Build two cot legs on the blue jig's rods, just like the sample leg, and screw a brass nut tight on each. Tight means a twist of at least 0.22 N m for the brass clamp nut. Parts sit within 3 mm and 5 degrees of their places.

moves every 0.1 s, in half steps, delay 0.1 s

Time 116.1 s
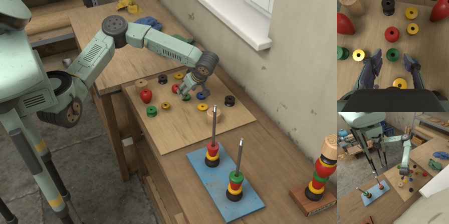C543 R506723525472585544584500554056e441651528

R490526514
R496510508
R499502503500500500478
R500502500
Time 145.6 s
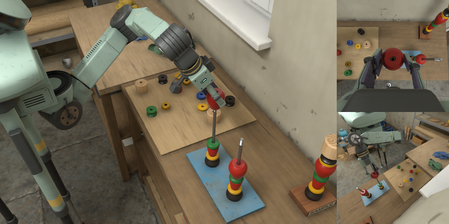C543 R524657438546587519538500408054e458630504

hold
hold
R500512500
R500528500
R500552500
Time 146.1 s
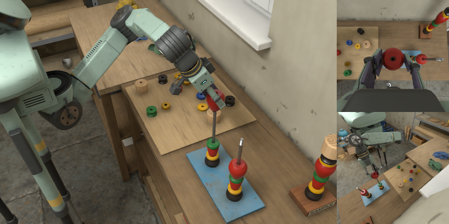C543 R524659438546587519538500408054e458630504

R500572500
R500586500
R500592500e512542515
R500592500e513544512
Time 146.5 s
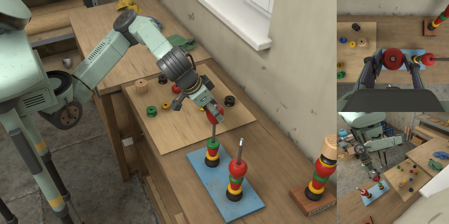C543 R524675438546587519539500408054e459636507

R500588500
R497572499
R498556501
R500540500
